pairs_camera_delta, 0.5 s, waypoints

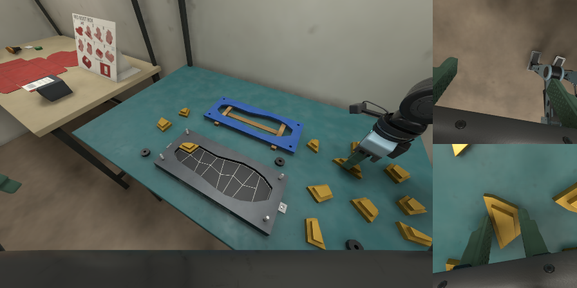R 397 50 425, 1 63 78, 80 -47 38, 32. L -452 80 273, 0 63 78, 100 0 0, 110. Base. Head 0 52. Camera 390, 0 -62 -78

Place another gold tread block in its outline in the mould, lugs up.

R: position x=+0 y=+0 z=+0 rotation rx=+0.1 ry=+0.0 rz=+0.0 grip=-23
